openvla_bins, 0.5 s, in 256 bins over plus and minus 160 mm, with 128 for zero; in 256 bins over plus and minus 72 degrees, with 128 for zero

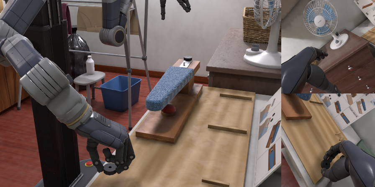R -65 157 703, 0 92 39, 99 -5 12, 23, tips 15 26 124, 24 63 126, 6 64 125, -10 41 65, -21 39 59. L 154 -359 1449, 33 91 26, -88 19 45, 96, tips 15 12 123, 21 -106 124, 4 -106 125, -13 -107 122, -28 -104 102. Base. Camera 477, -1 -92 -39

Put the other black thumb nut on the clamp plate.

141 49 128 128 114 122 19 128 133 126 128 126 127 128 125 127 128 128 125 128 129 126 128 128 128 128 128 128 255 128 128 128 128 128 128 128 128 128 128 128 128 128 128 128 128 128 128
